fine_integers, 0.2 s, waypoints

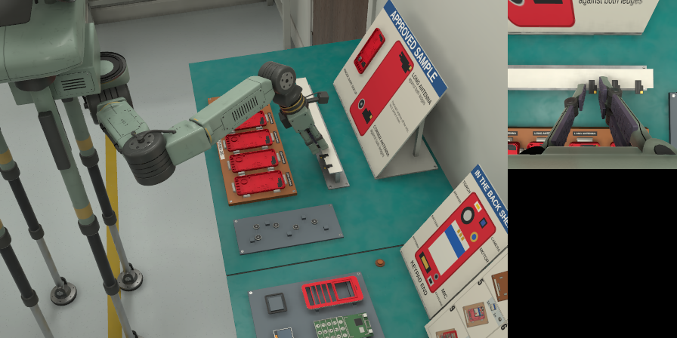R 743 -168 61, 41 0 -91, 0 -100 0, 22. Base. Camera 423 -1399 1203, 9 71 -70, 98 -17 -5
74328,-16840,6119,-30725,10,-6519,2204,0,0,0

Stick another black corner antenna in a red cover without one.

74381,-16827,5945,-30721,-143,-6486,799,31,-3,1
